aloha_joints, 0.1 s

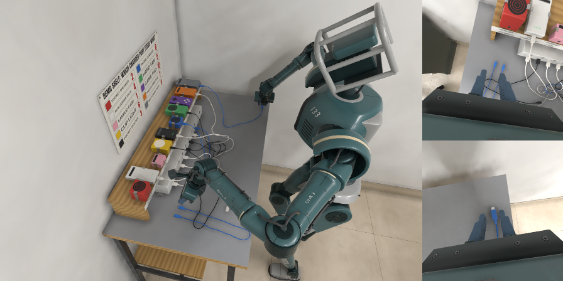R joints 48 86 -88 112 41 -73 131, 304 -527 38, 4 -51 -86, -100 -8 0, 29. L joints 81 64 -84 104 68 -70 44, 534 322 204, 43 0 -90, 0 -100 0, 28. Torso joints 426. Base. Camera 297 844 1060, 17 -69 -71, -97 -23 -1
[1.411, 1.119, -1.464, 1.820, 1.195, -1.218, 0.759, 0.25, 0.844, 1.501, -1.537, 1.963, 0.724, -1.275, 2.286, 0.27, 0.426, 0.000, 0.000, 0.000]

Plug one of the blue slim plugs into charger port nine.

[1.411, 1.119, -1.464, 1.820, 1.195, -1.218, 0.759, 0.25, 0.827, 1.487, -1.546, 1.949, 0.704, -1.256, 2.298, 0.27, 0.426, 0.000, 0.000, 0.000]
